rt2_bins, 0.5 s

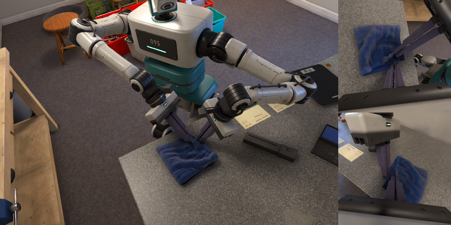R 363 276 51, 3 67 -74, 100 -3 0, 3. L 326 315 31, 12 -37 -92, -47 -84 27, 4. Camera 743 556 741, -48 -44 -75, -57 81 -11

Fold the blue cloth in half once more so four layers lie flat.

0 145 118 159 128 128 128 255 139 122 158 128 128 128 248
